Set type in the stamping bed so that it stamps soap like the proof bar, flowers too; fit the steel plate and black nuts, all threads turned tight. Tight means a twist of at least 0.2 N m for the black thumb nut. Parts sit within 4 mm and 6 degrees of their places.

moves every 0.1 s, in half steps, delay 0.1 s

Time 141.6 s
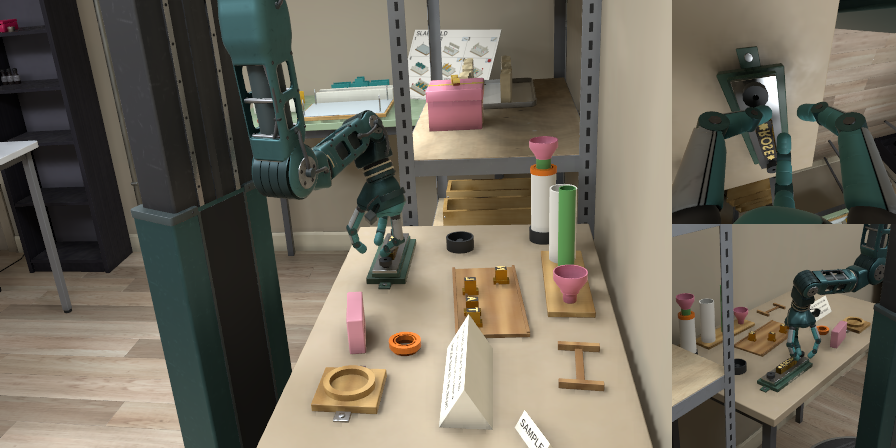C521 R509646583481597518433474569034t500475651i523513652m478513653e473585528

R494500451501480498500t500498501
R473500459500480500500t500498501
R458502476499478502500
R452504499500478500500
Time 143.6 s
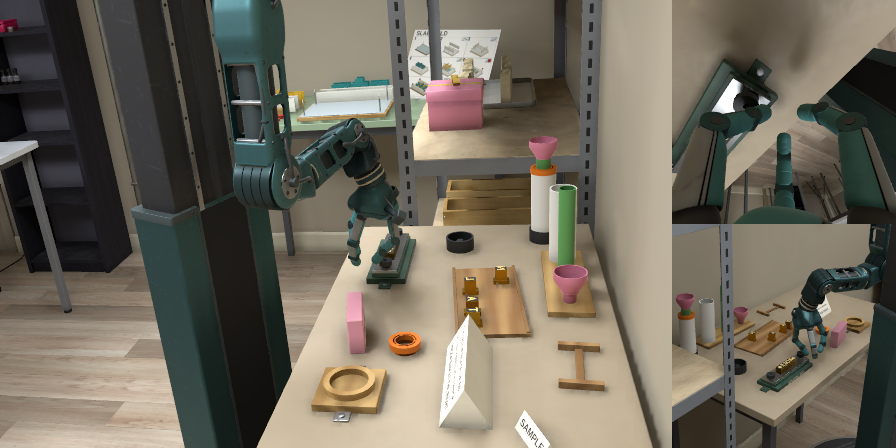C521 R502647575475597499403475500034t500476652i523513652m478513653e467585518

R547498494501480498500
R538498467500480500500t500493502
R515502450500480500500t500493502
R489502448498480499500t500495501
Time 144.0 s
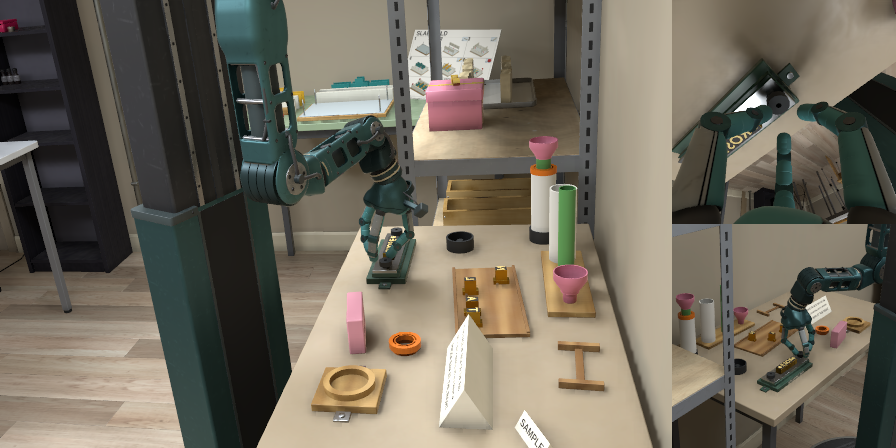C521 R510646575474597496405474484034t500475652i523513652m478513653e469585521

R469502463498480499500
R459502489500480500500
R463502513500478500500t500502500
R474500536501478503500
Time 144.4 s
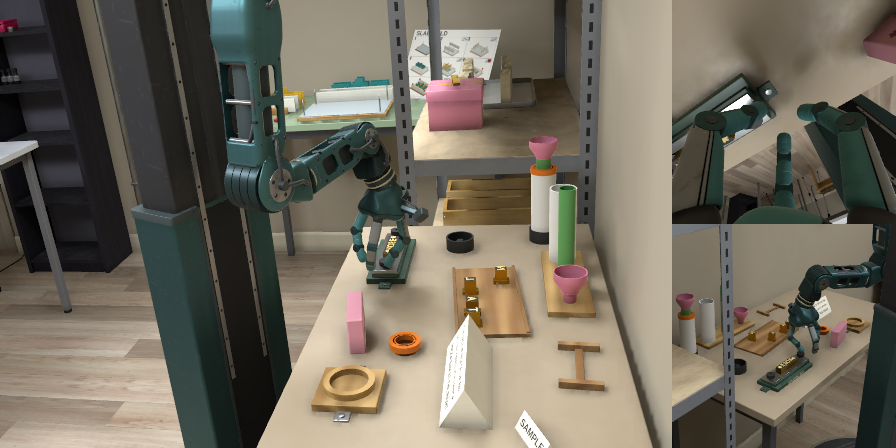C521 R505647567476597491408475470038t500469653i523513652m478513653e463584514

R498500546502478501500t500501500
R524500542502478501500
R541500526502480501500t500496501
R551498500501480498500t500493502
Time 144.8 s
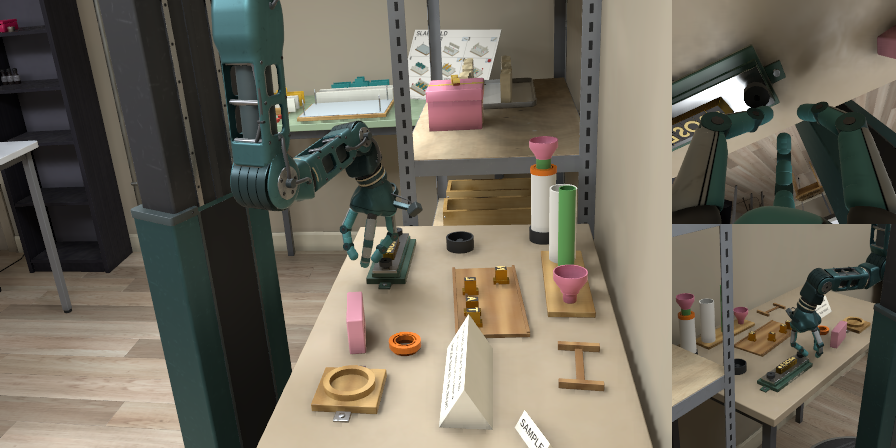C521 R503647574477596488415474455033t500478651i523513652m478513653e466585517

R543500485501484498500
R523502484t500495502
Rt500496501
Rt500499500
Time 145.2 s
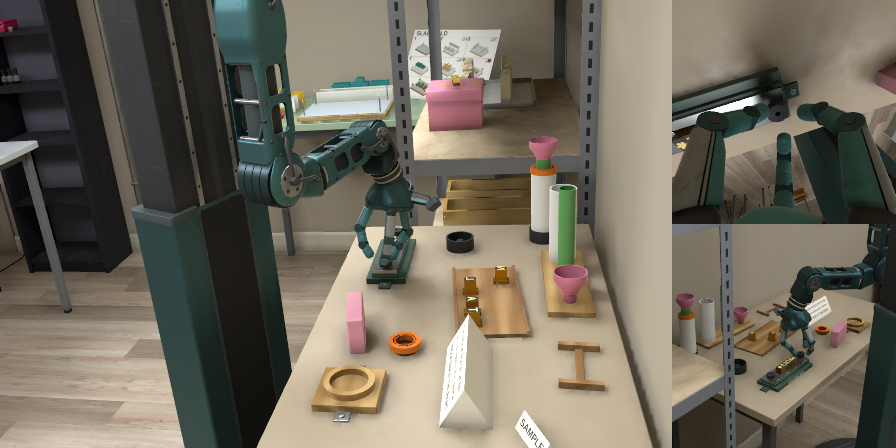C521 R511647573479597486420474446037t500471653i523513652m478513653e468585520

Rt500502499
Rt500503499
hold
R501498503t500502500
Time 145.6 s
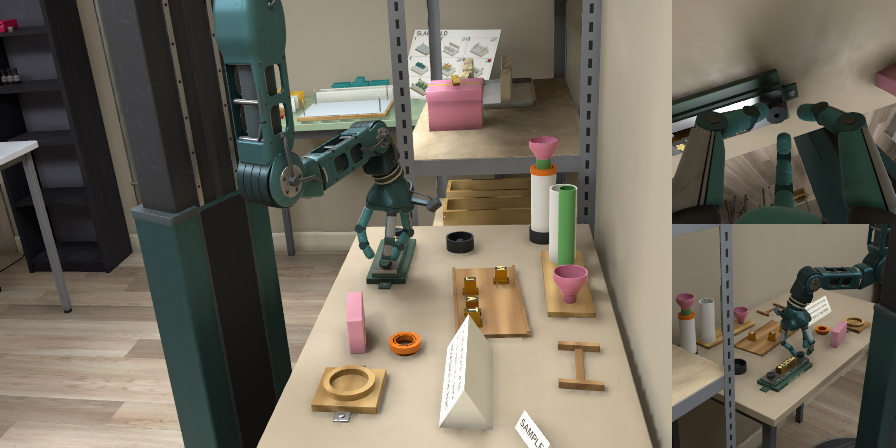C521 R511647573479597486420474446037t500472653i523513652m478513653e468585520

hold
hold
hold
R501500479
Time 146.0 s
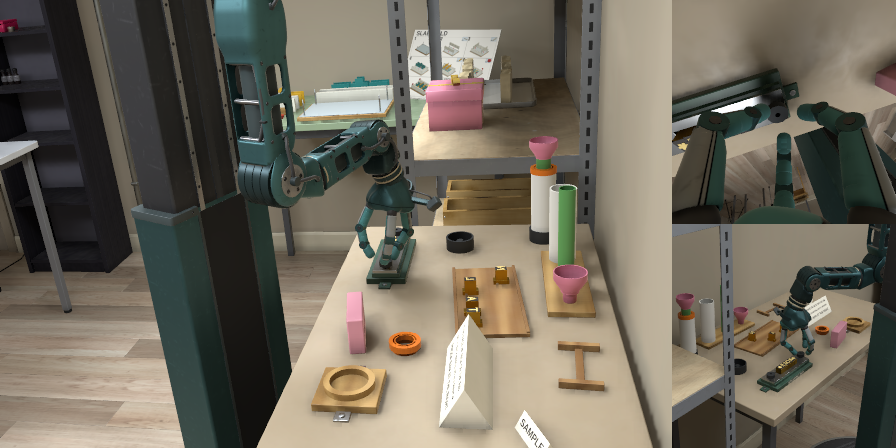C521 R511647573479597486420475446036t500473653i523513652m478513653e468585520

R499500460
R479502459
R461502470
R453502497t500502499
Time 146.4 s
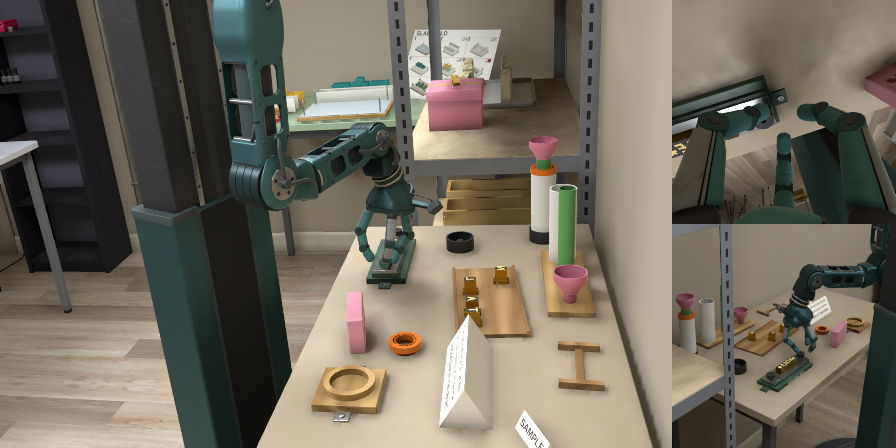C521 R510647567479597486420475446037t500472653i523513652m478513653e464585516

R458504524t500502499
R481502544499498502500
R506500549
R529500536t500498501
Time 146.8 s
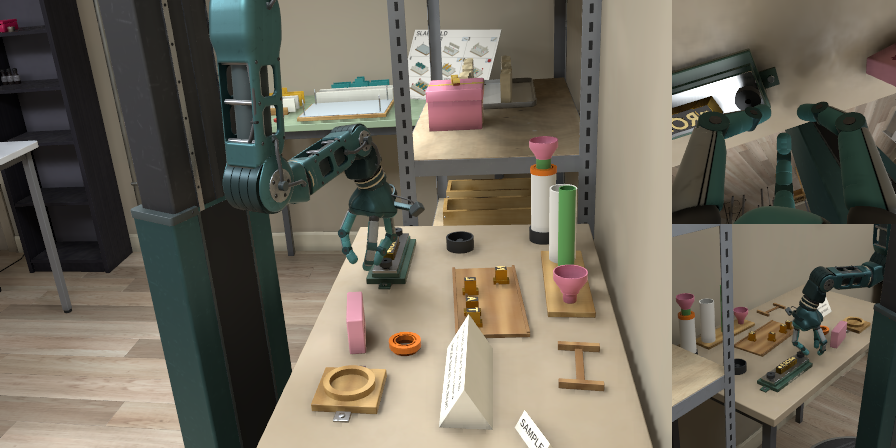C521 R502647570479597485420474446034t500476652i523513652m478513653e464585514

R545500512
R543500485
R529502463t500497501
R504500455
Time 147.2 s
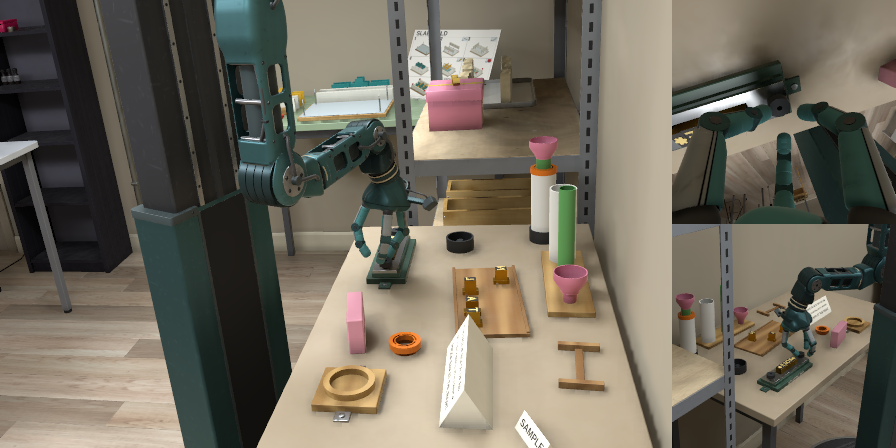C521 R510647574478597486420474446035t500474652i523513652m478513653e468585520

R480502457
R463502476
R452502495t500503500
R456502523
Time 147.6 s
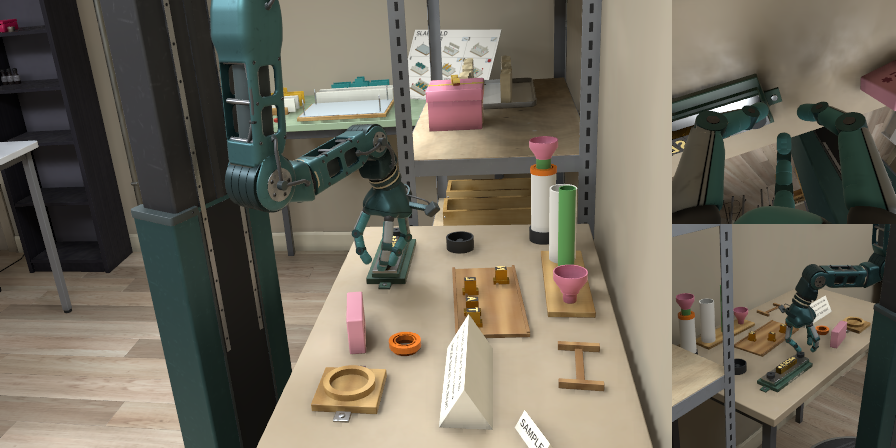C521 R508647566479597486420475446037t500471653i523513652m478513653e463585515

R472502551t500503500
R504500553
R530500539t500499500
R543500512t500498500
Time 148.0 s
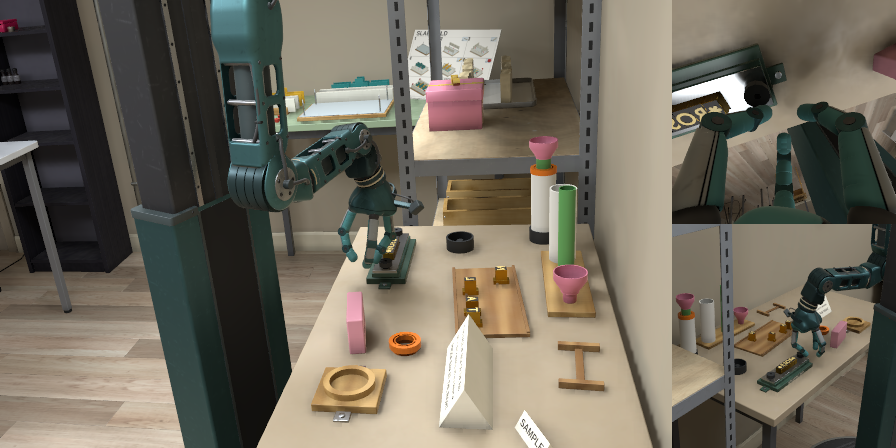C521 R503647573479597485420474446034t500476652i523513652m478513653e466585516

R545500488501500498500
R528504487508500488500
R509508495516500476500
R498512499520500472500
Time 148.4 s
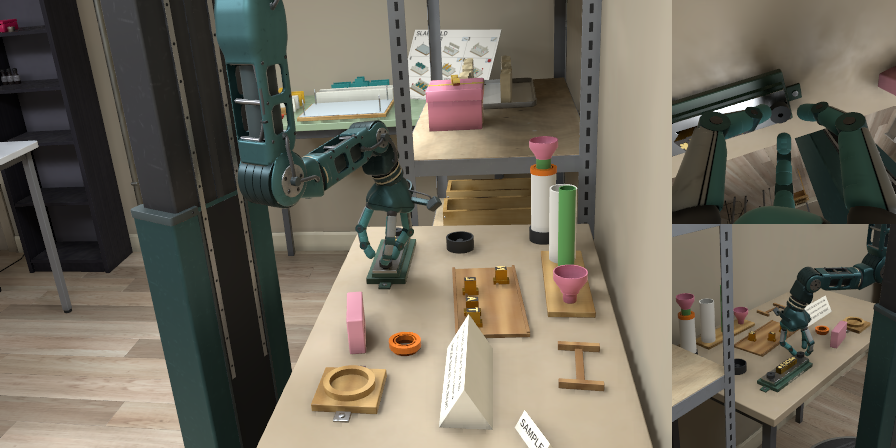C521 R512648574482598488419478445035t500475652i523513652m478513653e467585519

R498516499517500473500t500503500i498499500m503498500
R500512500512500484500t500505500i496498500m505497500
R500504500505500494500
Rt500505500i496497500m505497500
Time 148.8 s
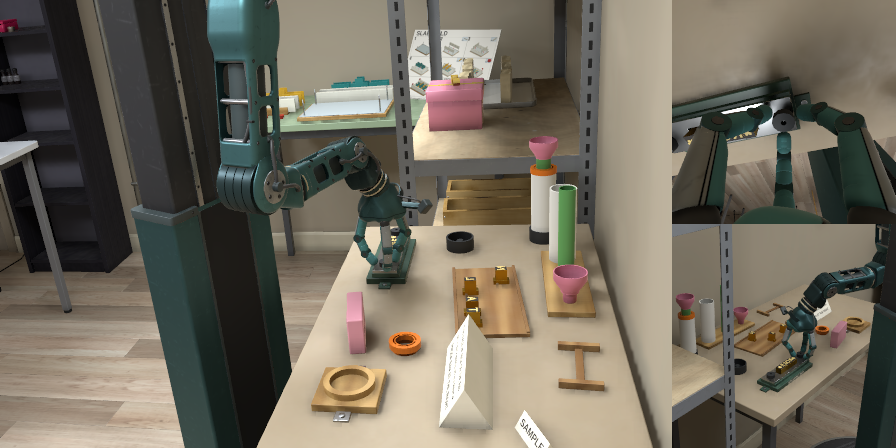C521 R512650574499600500417499444031t500477652i521512652m480512653e461584510

Rt500505500i496497500m505497500
Rt500505500i496497500m501500500
Rt500503499i496498498m505497498
Rt500508496i489494494m512493494
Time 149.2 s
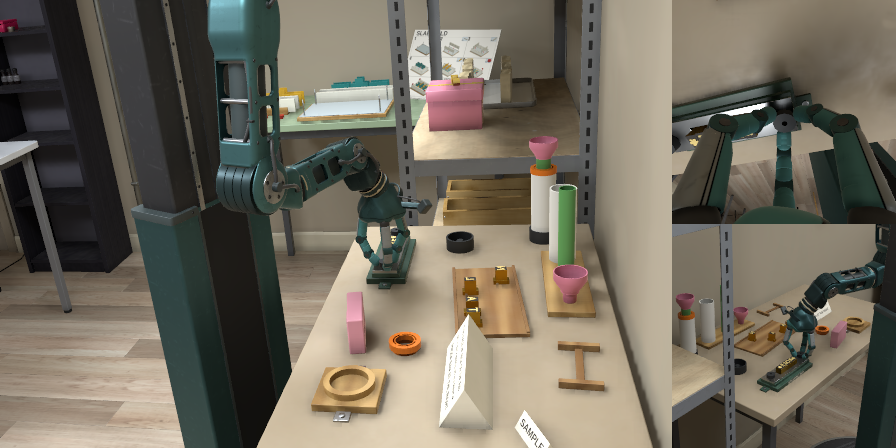C521 R512650574500600500417500444023t500481653i518510653m483510653e461584510

Rt500510494i486492492m515491491
Rm514492492
hold
R500500500
R500502500500506500500i488493494
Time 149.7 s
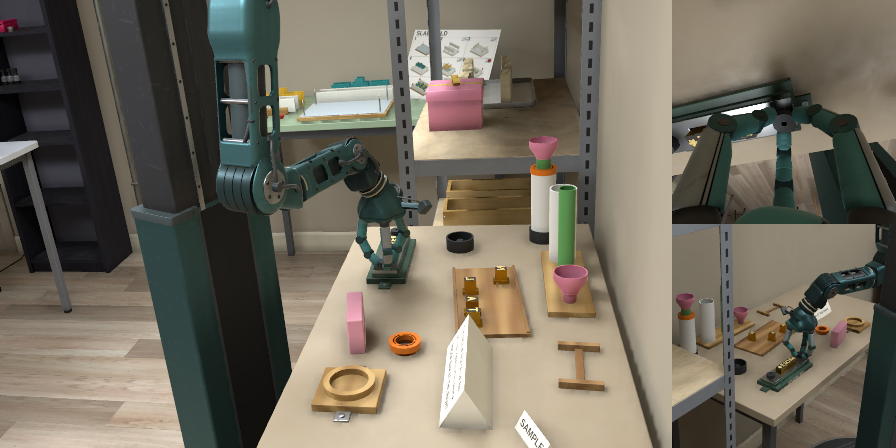C521 R512650574500600500417500444021t500482652i517510652m484509652e461584510

R499502502499538502500
R499502502500570500500
R500502500500590500500t500512495i486492492m514491492
R500502500500604500500t500513494i484491491m516490491
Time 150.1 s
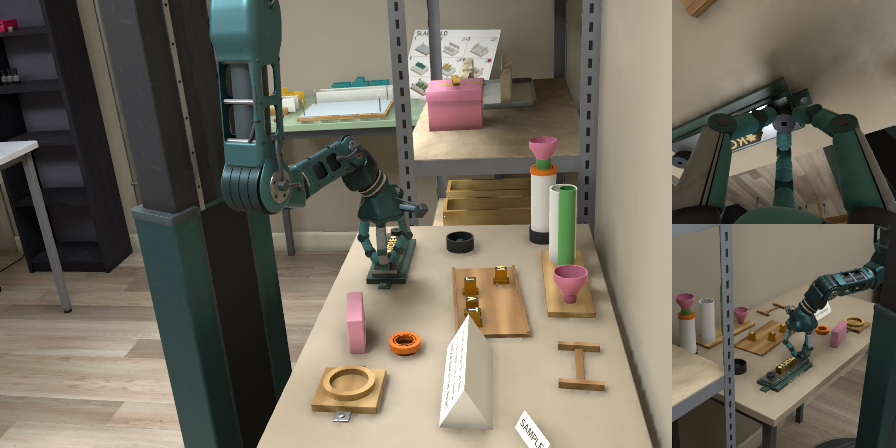C521 R512651574500600500405500468021t500481652i517510652m485509652e464584511

R499502502498610499500t500515493i483490490m518489489
R499502502498612499500
R500502500500610500500
R500500500499610502500
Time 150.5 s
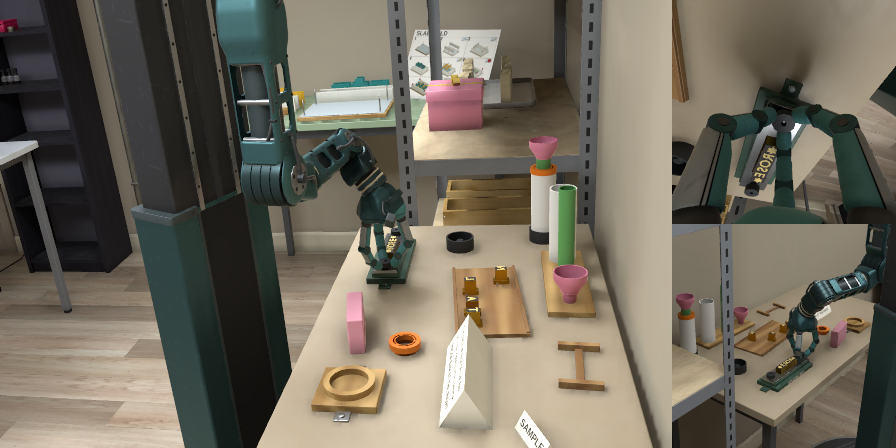C521 R512651574500600501411500546020t500482652i516509652m485509652e470585522

R500500500497586501500t500507497i491495496m509494496
R500498500497542501500t500499500i500500501m501500500
R500496500499486502500i501500500m499500500
R500494500499432502500t500499500i501501500m499501500
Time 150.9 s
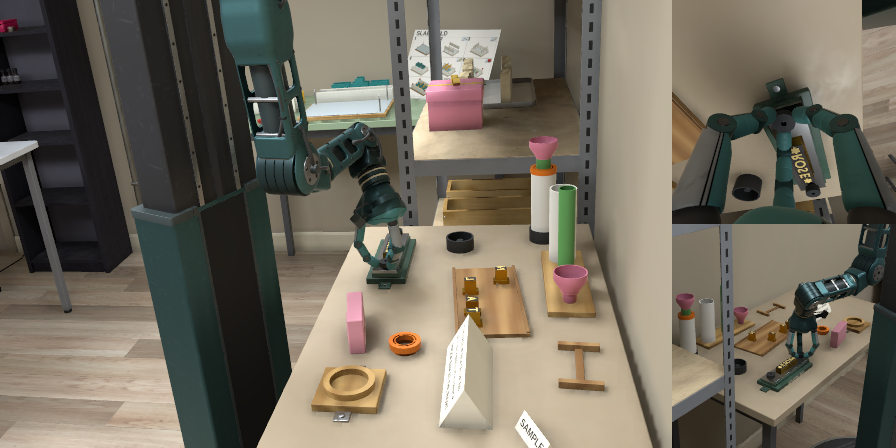C521 R512650574501600500453500588022t500481652i517510652m484509652e474585531

R500494500500400500500t500499499i501501499m498501499
R500496500500390500500t500498499i502501499m498501499
R498500499500390500500t500497500i503502500m497502500
R498506499502390501500i502501500
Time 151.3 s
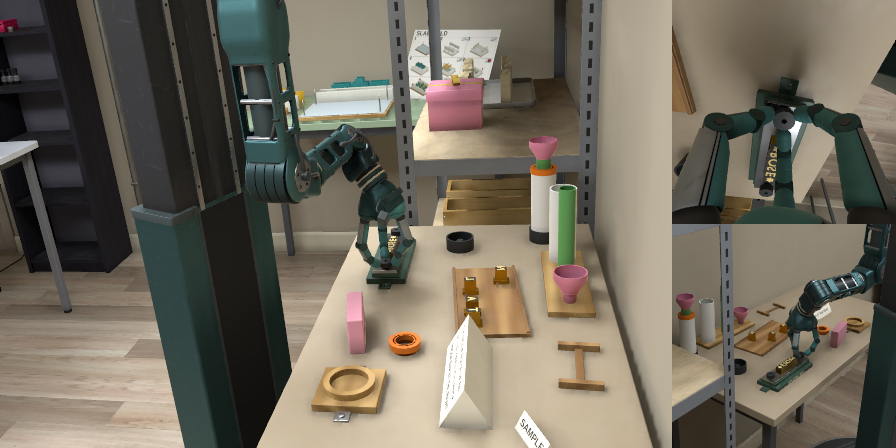C521 R512650574500600499409500541026t500479652i519511652m482510652e470585522

R500506500502394501500t500503501i497498501m503498501
R501504498503404499500i497498501
R499502497503416499500t500505500i497498500
R500502500501450498500t500505500i495497500
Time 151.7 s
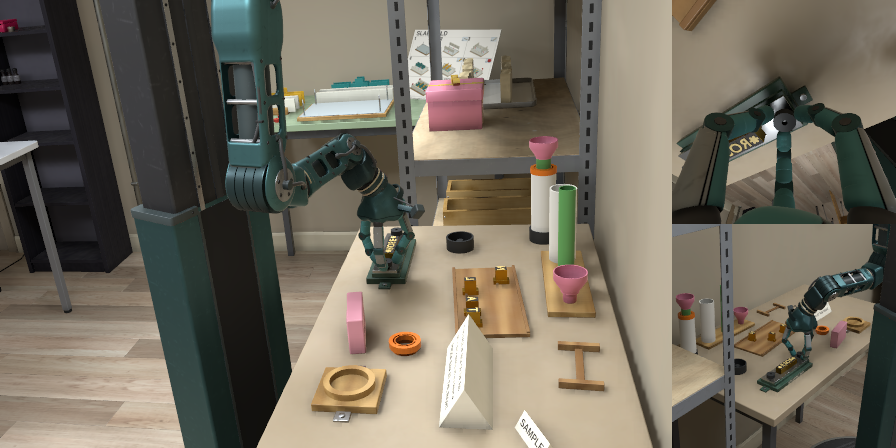C521 R512650574499600499407499464025t500479653i519511653m482510653e463584511

R500502500500490500500t500503499i496498498m504498498
R500502500499534502500t500508496i488493494m512493494
R500502500500570500500t500513493i482490489m518489489
R500502500501590498500t500515492i481489489m520489488
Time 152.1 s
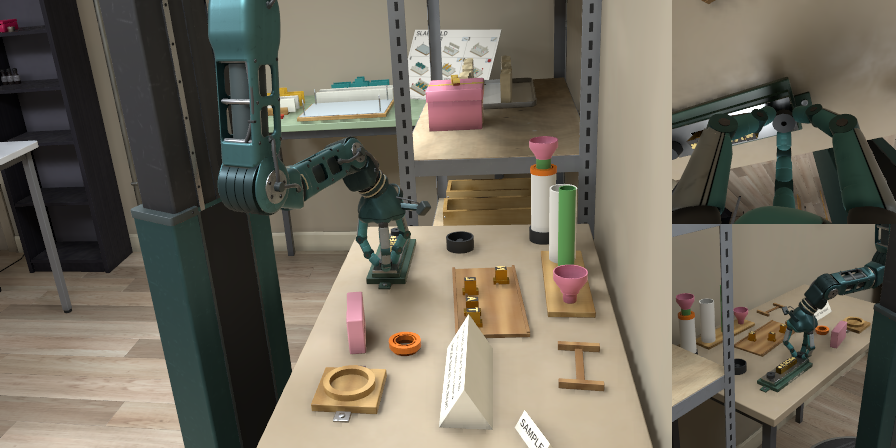C521 R512651574499600499411499454022t500481653i517510652m484509653e462584510

R500500500500602500500t500513493i484491491m517490490
R502500501500610500500t500515493i483490490m518490489
R502500501500612500500
R500500500498610499500
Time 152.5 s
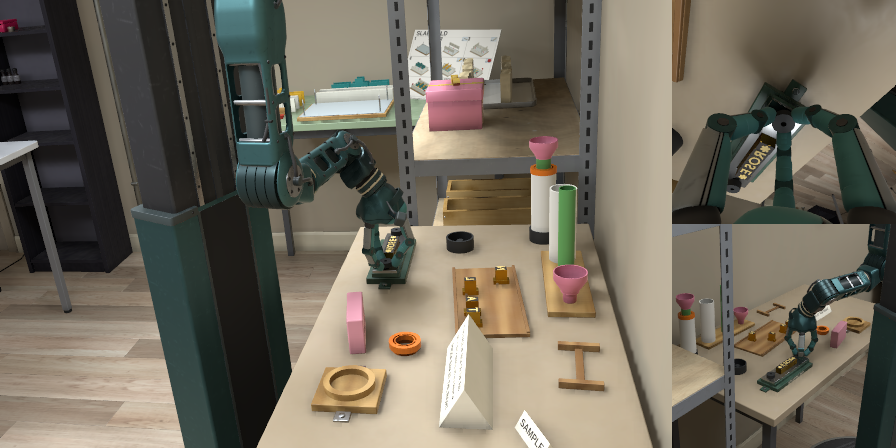C521 R512651574500600500404500527020t500481652i516509652m485509652e468585519

R500500500499610502500
R500498500499586502500
R500498500497540501500
Rt500513494i486491493m515491492
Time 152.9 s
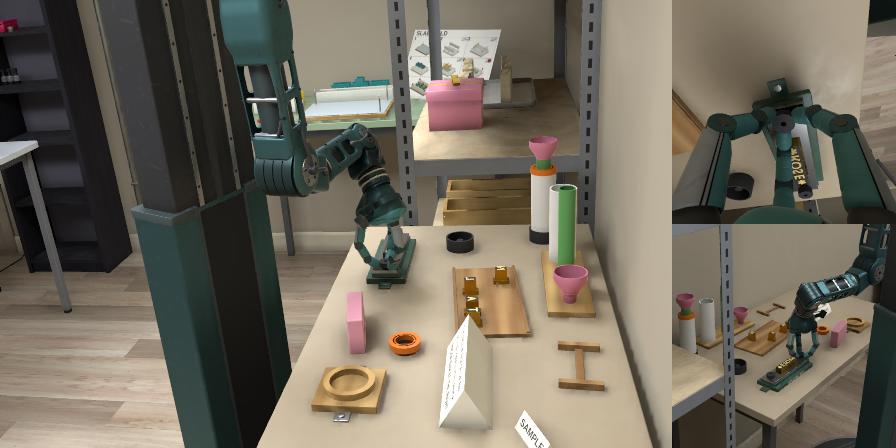C521 R512651574500600500449500586020t500481652i516509652m485509652e474585530

R500498500500500500500t500510496i489493495m512493494
Ri489493494
Rt500505498i494496497m506496497
R500496500t500500499i499500500m501500500
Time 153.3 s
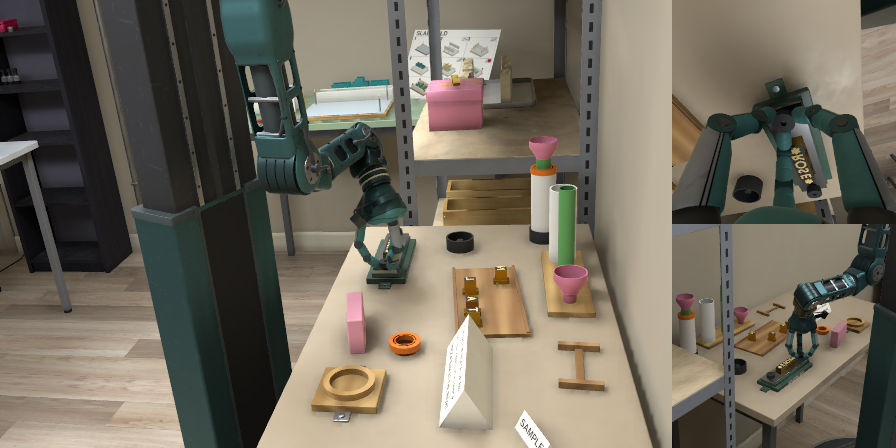C521 R512651574500600500453500588021t500481652i516509652m485509652e474585531

R498494499500476500500t500499500i501500500m499500500
R498492499502432501500t500499500m499501500
R498494499502400501500t500499500i501501499m498501499
R500496500500390500500t500498499i502501499m498501499
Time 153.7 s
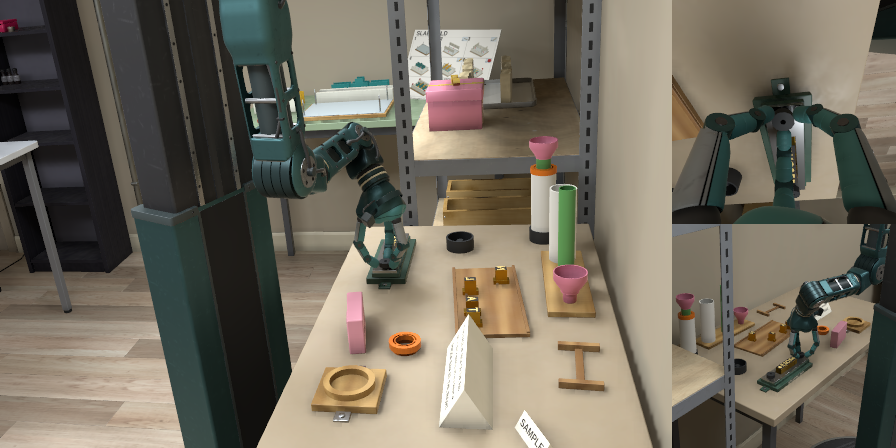C521 R512650574499600500426499567025t500478653i518510652m483510653e472585528

R501500498501390498500t500497499i503502499m497502499
R501506498501390498500i503501500m496502500
R498506499500394500500t500504501i498499501m503498501
R498504499502404501500t500504501i498499501m503499501
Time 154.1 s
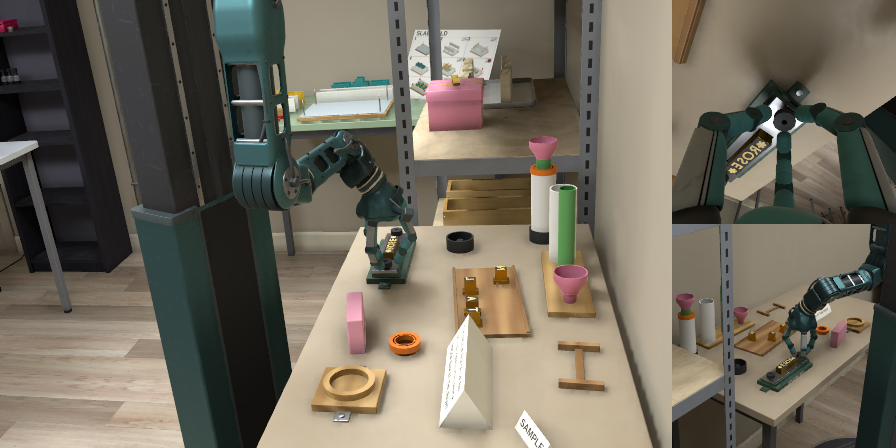C521 R512650574500600499401500490031t500475652i520512651m480512652e466585515

R499502497502418501500t500504500i497498500
R501502498501450498500t500506500i496498500m505497500
R502502501501488498500t500501500i496498500
R500502500500534500500t500501499i499500499m501499499
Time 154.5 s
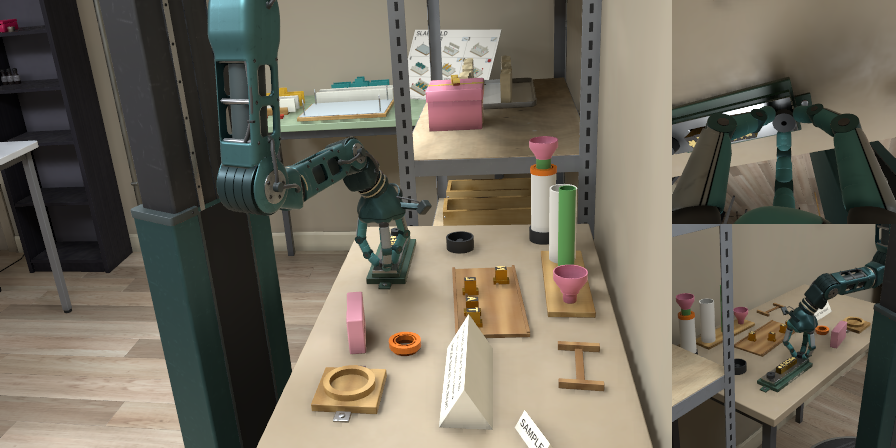C521 R512651574500600500417500445023t500480653i518510653m484509653e461584510

R500502500500570500500t500508495i489494494m511494493
R502502501500592500500t500517491i480489488m520489487
R502502501500604500500t500521490i477487486m523487485
R502500501500608500500t500522489i476486485m525486484
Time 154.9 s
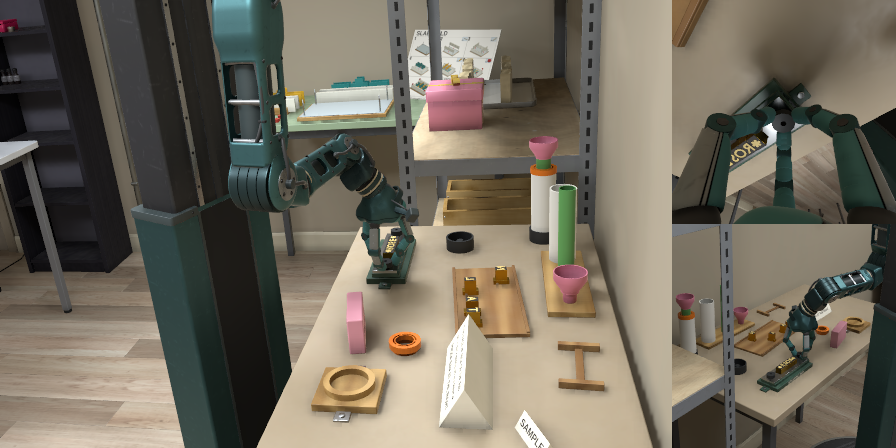C521 R512651574500600500400500496020t500481652i516509651m485509652e465585513

R502500501498610499500
R502500501497612501500m524486484
R501500498499612502500t500521489
R501498498500586500500t500511495i488493493m513492493
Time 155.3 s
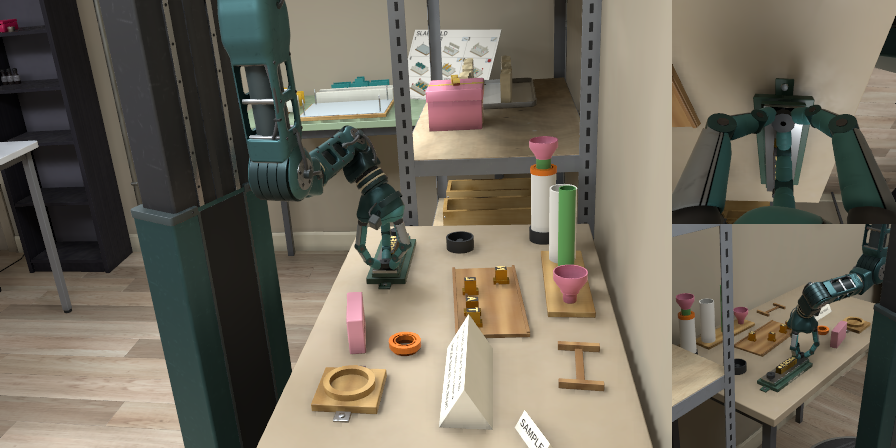C521 R512651574500600500430500572019t500481652i515509651m486508651e471585526

R501496498497540501500t500501500i500500501m501500500
R501494498499486502500t500499500i501500500m499500500
R498492499500432500500t500499500i501501500m499501500
R498492499500400500500t500498499i501501499m499501499
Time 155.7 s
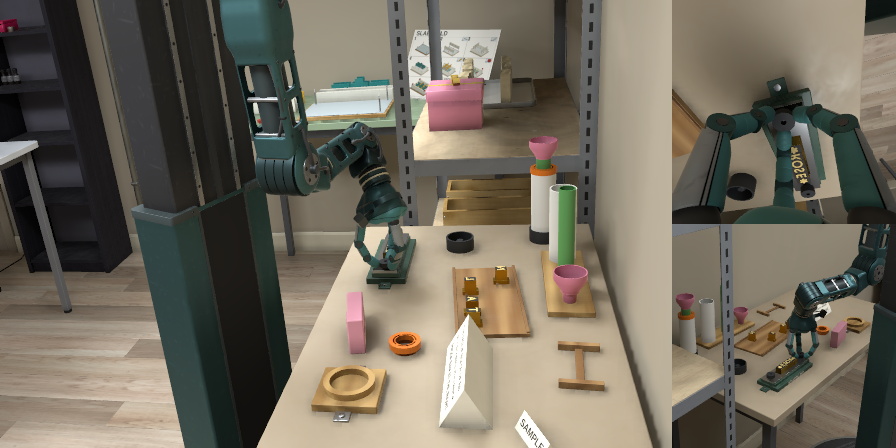C521 R512650574500600500441500581023t500479653i518510652m484509652e474585530

R501496498500390500500t500498499i501501499m498501499
R500502500502390501500t500497499i502501499m497502499
R498506499502390501500t500498500i502501500
R500506500503396499500t500503501i498499501m498501501
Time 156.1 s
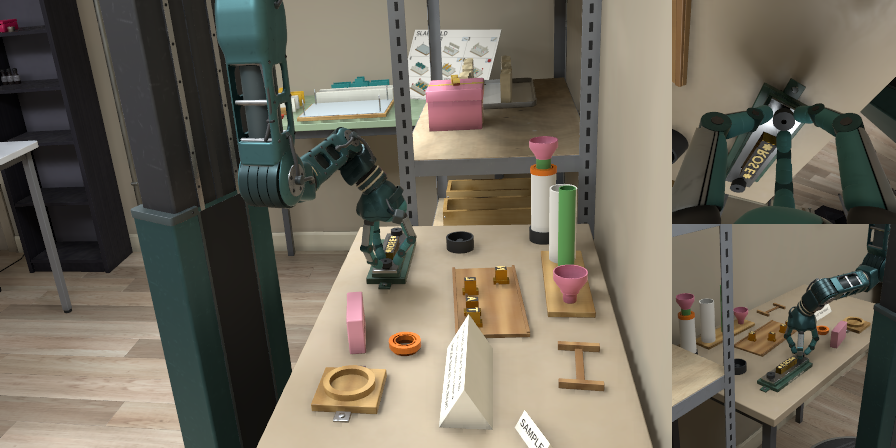C521 R512650574499600499401499511028t500476652i519511651m481511651e468585518

R500504500503404499500t500503501i498499501m498501501
R498502499502416501500t500504500m498501501
R500500500501448498500t500505500i496498500
R502502501501488498500t500505500i499499500
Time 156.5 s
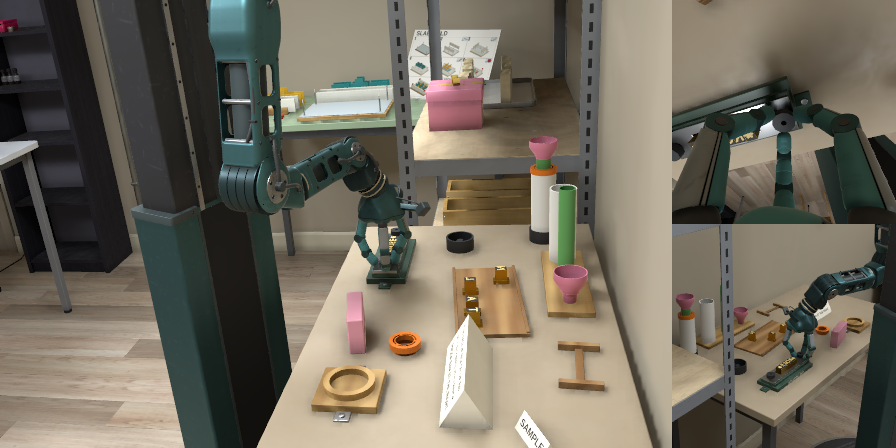C521 R512651574499600500415499447027t500479652i518510652m479512652e462584510

R500502500500534500500t500501500m501499500
R500502500500570500500t500507496i489494494m511494495
R500502500500592500500t500515491i479488487m521488489
R500500500500604500500t500519490i476487485m522487487
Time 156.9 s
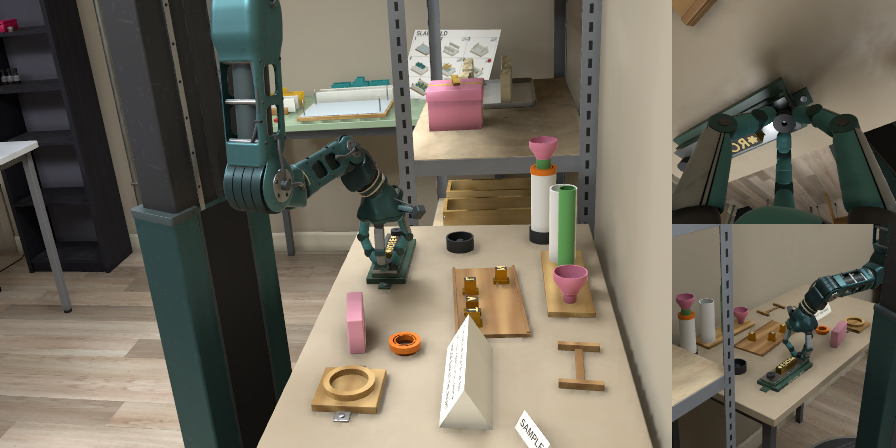C521 R512651574500600500403500477021t500481652i517510652m484509650e464584511

R498500499500608500500t500520489i474485483m520489487
R498498499500610500500m519489488
R497498501500614500500t500519490m520489488
R499498506500614500500i477487485m523487486
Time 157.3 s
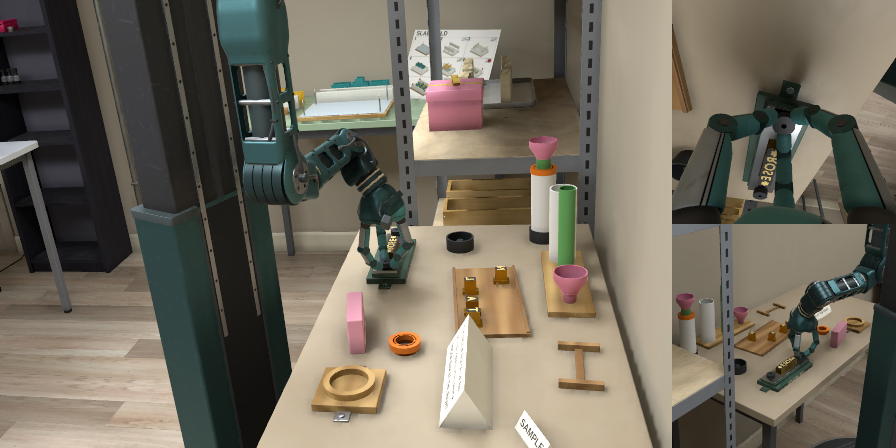C521 R512651573500600501416500554019t500483651i514508651m483510650e469585521

R501496507499588502500t500509496i488493494m513493494
R504494506499544502500t500501500i501500500m501499500
R504494502499490502500t500501499i501501500m499501500
R500492500499436502500t500500499i501500500m498501500
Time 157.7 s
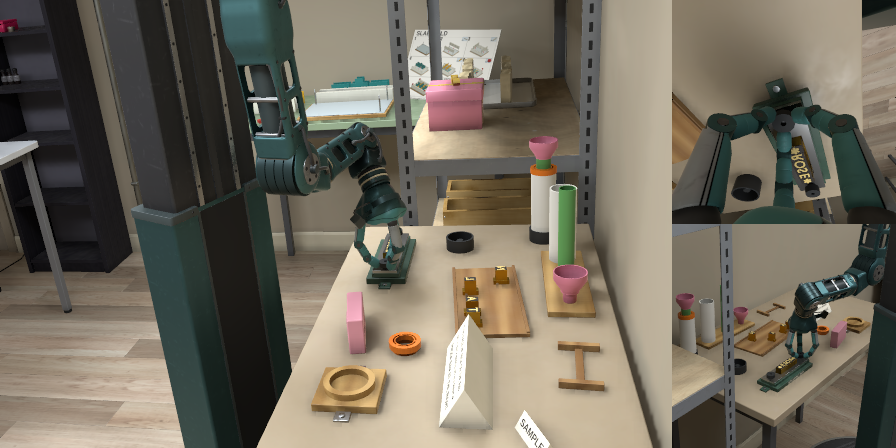C521 R512651574500600500450500587022t500480652i517510652m483510651e474585530

R498492499500402500500t500500499i500500499m497501500
R498496499500392500500t500499499i501500499m497502500
R500502500500392500500t500499500i500500501m501499501
R500506500500392500500t500499501i502501501m501499502
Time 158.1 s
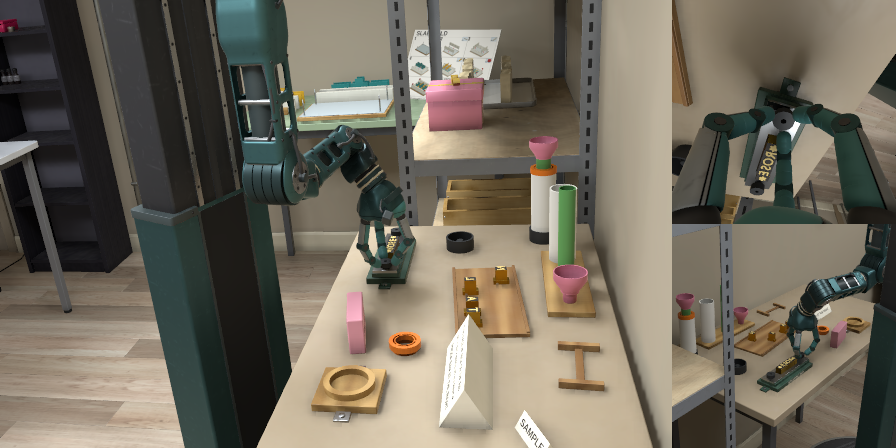C521 R512649574500600500405500532026t500479652i518510651m480511651e469585522

R500508500500418500500t500498501
R500506500503460499500m503498501
R498502499502514501500m505497500
R498502499500568500500
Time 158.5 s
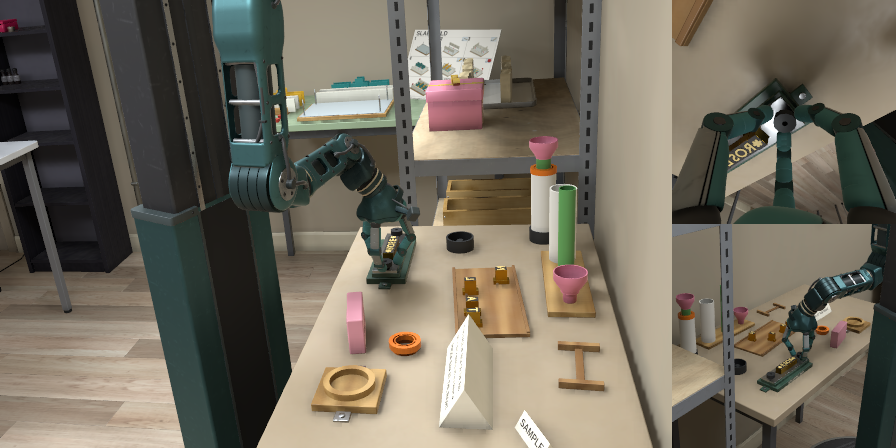C521 R512651574500600500401500486027t500477653i520511653m483510653e465585513

R500502500500602500500t500504499i495497498m505497498
R502500501500612500500t500512495i485491493m514492492
R504500500498586499500t500519491i477487486m523486484
R501498498498542499500t500518491
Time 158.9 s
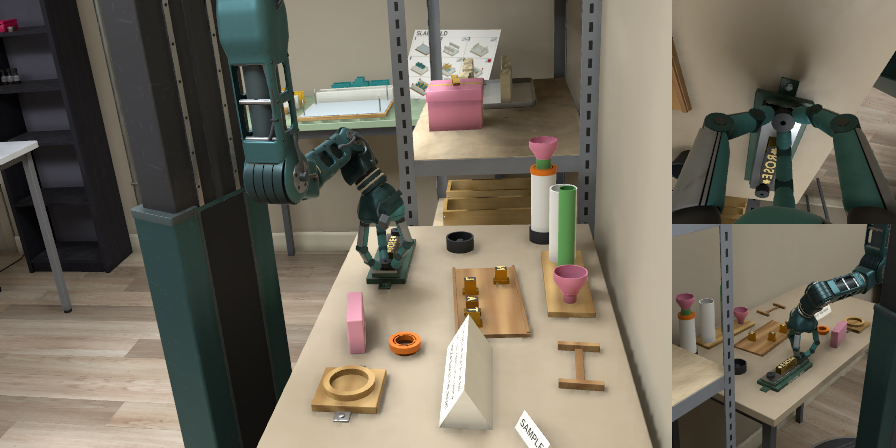C521 R512651574500600501416500555021t500479652i517510651m486508652e470585522

R501498498t500518491i477487485m523487484
Rt500519490i476486485m524486484
hold
R501498498499512502500
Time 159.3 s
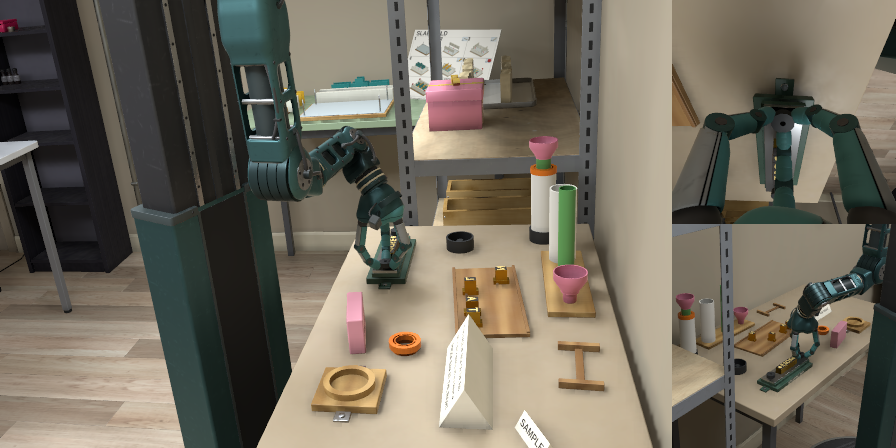C521 R512651574501600500422500563020t500480651i516509651m486508652e471585525

R501498498499534502500
R501498498500548500500
R502498496500554500500
R502498496498542499500t500520490i479488486m523487484
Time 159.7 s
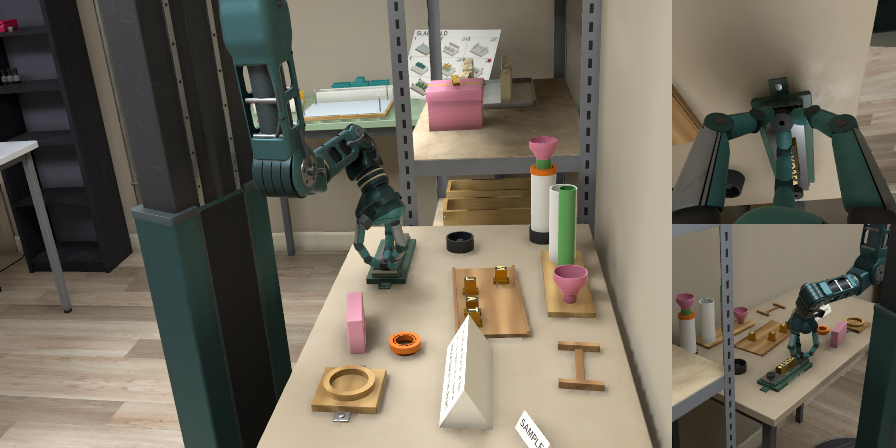C521 R512651575500600501441500580018t500479652i514508650m487508651e473585529

R503498495497522501500
hold
hold
R501496494t500516492i484490490m517490489
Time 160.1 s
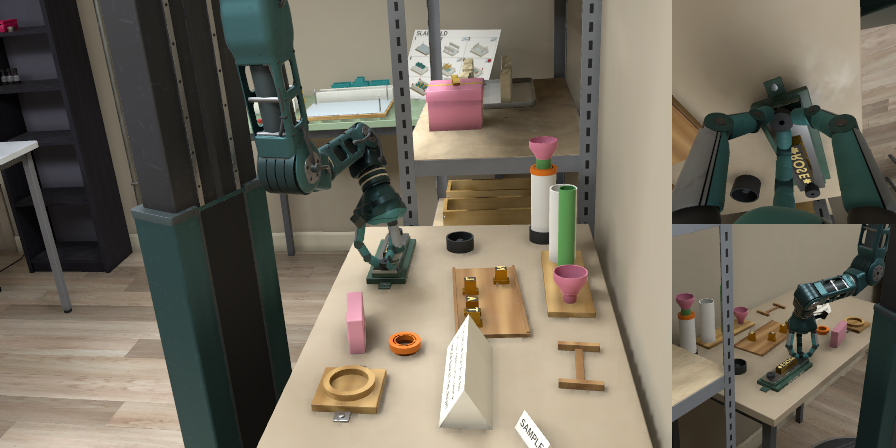C521 R512651575500600500452500588019t500479652i514508650m487508651e474585531

Rt500505498i494497497m506496497
R501494494t500499500i501500500m499500500
R501492494500502500500t500499500i501501500
R500486496500496500500t500498500i501501500m499500500
R500478496501488498500t500500499i499499499m502499499
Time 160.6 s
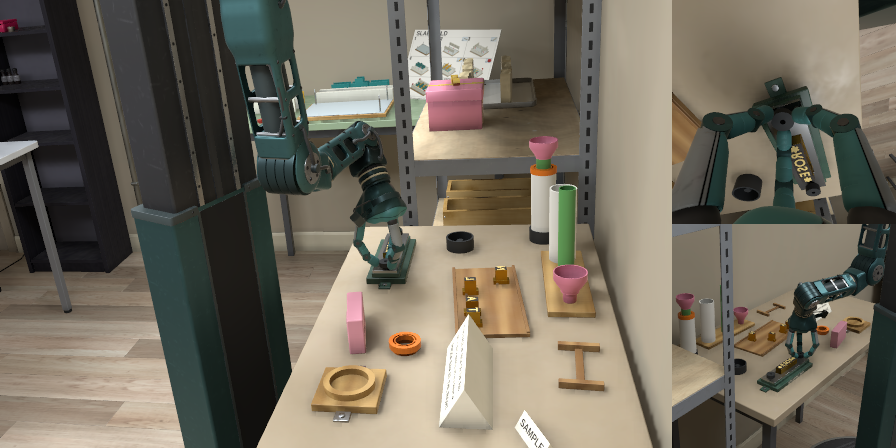C521 R512650574500600500452500588024t500477652i517510651m483510653e474585531

R494464493507476490500t500497500i501501500m500500499
R485450489517468479500t500492501i508505501m491505500
R474442476530470461500t500493501i509505501m489506500
R465440466543476447500i508504501
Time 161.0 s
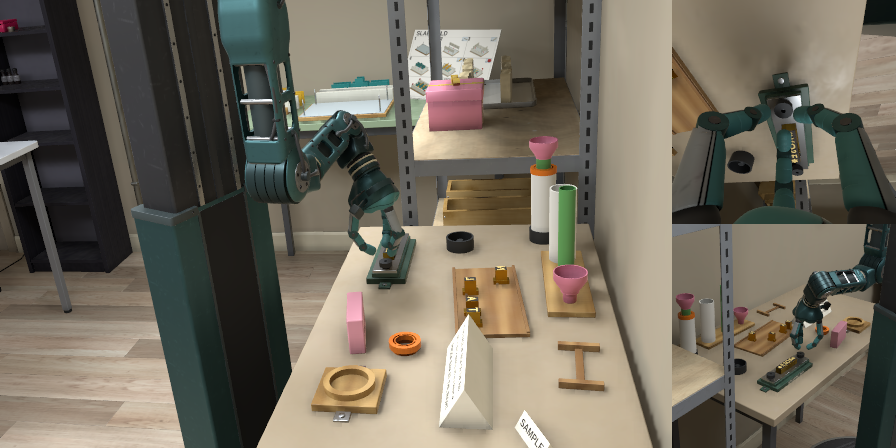C521 R510641573511599509437500578033t500472652i520512651m480511652e470585522

R468444465548480450500m495503500
R475450468547482456500
R483458474539484465500
R492470483529488476500i501501500
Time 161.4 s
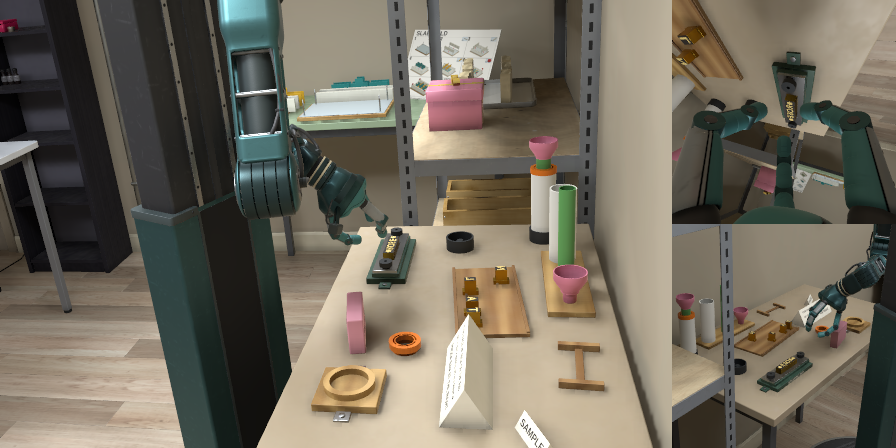C521 R504628566541580544426501568044t500470652i526515652m474515652e470579490

R497482492518492486500
hold
hold
hold
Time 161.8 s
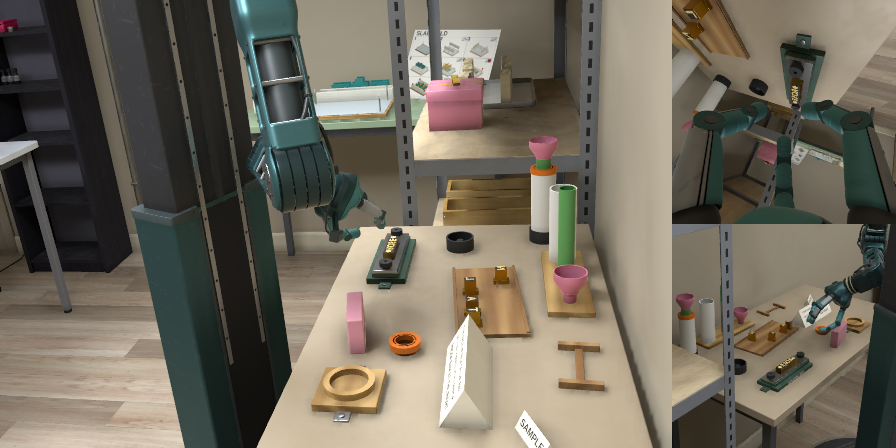C521 R504625565545571554423500564045t500470652i527515652m473515652e482574482

hold
R501500498
hold
R501502498
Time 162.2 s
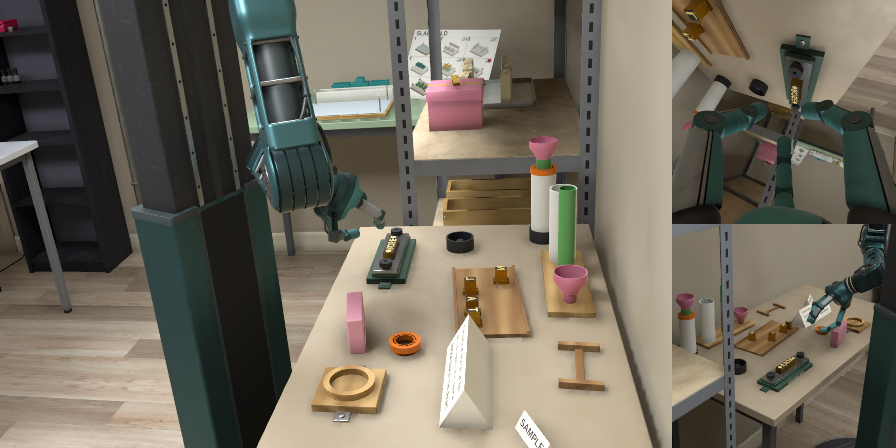C521 R504625564545571554423500564045t500470652i527515652m473515652e482574482

hold
hold
hold
hold
